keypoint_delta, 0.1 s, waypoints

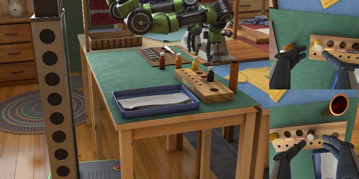R 330 448 1488, 0 100 0, 23 0 -97, 42, tips 0 -30 145, 12 29 147, -12 29 146. L 282 452 1682, -1 100 3, 23 3 -97, 41, tips 0 30 145, 12 -28 147, -12 -28 147. Base. Camera 1389, -1 36 93, 100 3 0

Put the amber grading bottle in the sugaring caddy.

R502488474498500504500499496t500498500i500503500m500502500 L485494528501499490499502499t500500500i500499500m500499500 B499500500
